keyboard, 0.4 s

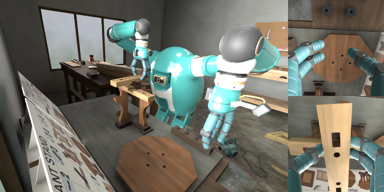R -16 176 739, -4 100 -3, 75 1 -67, 37, tips 0 -27 144, 12 28 146, -12 28 146. L 192 232 307, -1 100 0, -75 -1 -66, 39, tips 0 28 145, 12 -28 147, -12 -28 146. Base. Camera 1248, 2 36 93, 100 -5 0

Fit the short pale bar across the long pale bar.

R> d12 f21 s3 e6 x15 L> x1
